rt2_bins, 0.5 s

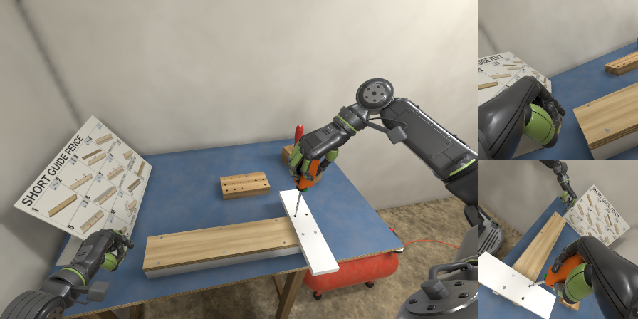R 383 -389 1063, 2 1 -100, 25 97 1, 22, tips 4 27 122, 20 50 119, 4 77 126, -12 80 121, -30 69 110. L 507 73 908, 30 -47 -83, -85 26 -46, 0, tips 21 -44 80, 17 -48 124, 6 -44 75, -10 -40 66, -22 -38 59. Base. Camera 99 -41 1449, 69 -35 -63, -45 -89 0

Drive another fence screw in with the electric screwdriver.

0 128 128 120 128 128 128 236 128 128 128 128 128 128 128 128 128 128 128 128 128 128 128 128 128 128 128 128 128 255 128 128 128 128 128 128 128 128 128 128 128 128 128 128 128 128 128 128
